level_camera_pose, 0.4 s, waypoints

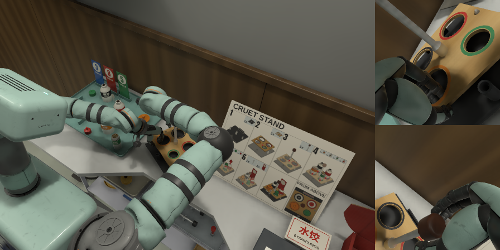R -45 790 743, 1 100 0, 69 0 72, 39, tips 13 14 104, 18 65 105, 4 65 106. L -125 922 744, 0 100 0, -86 0 -52, 9, tips 12 -28 104, 16 -49 105, 3 -50 105. Base. Camera 1765, 0 74 68, 100 0 0
R489698436501600500569500572039t500500500i500500500m500500500 L469730436500600500414500448009t500500500i500500500m500500500 B500500500

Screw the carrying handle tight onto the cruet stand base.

R489698435501600500495501600039i500499500 L469730436500600500414500448000t501484494i500513494m500503499
